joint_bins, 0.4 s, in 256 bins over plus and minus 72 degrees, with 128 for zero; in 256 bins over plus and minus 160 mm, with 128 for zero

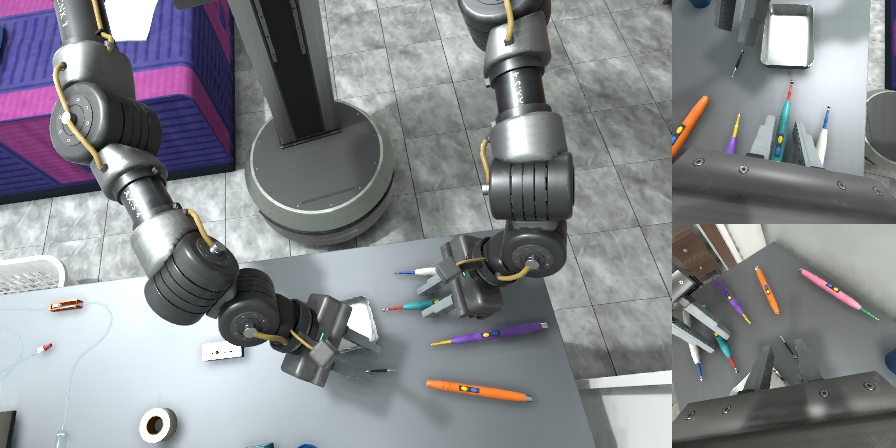R joints 75 5 -69 32 -48 2 -127, 782 -22 51, 42 58 -69, 81 -59 0, 31. L joints 84 5 -117 26 -45 50 -148, 717 99 19, 4 -58 -81, -98 14 -14, 26. Torso joints 699. Camera 838 -17 699, -40 1 -92, 26 96 -10

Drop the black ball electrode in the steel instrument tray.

128 128 128 129 128 127 128 72 137 142 136 154 123 118 132 65 127
